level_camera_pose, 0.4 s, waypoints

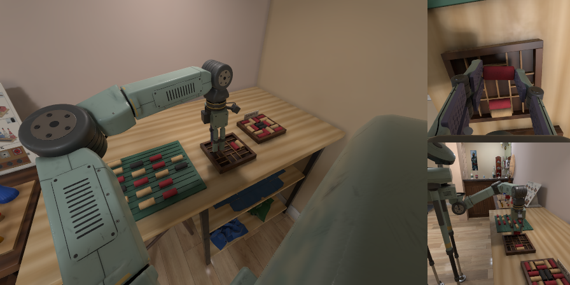R 7 400 473, 0 100 0, -36 0 93, 43. Base. Camera 475, 0 65 76, 100 0 0
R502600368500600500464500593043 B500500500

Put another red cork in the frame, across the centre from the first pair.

R506602368500600500451500587039
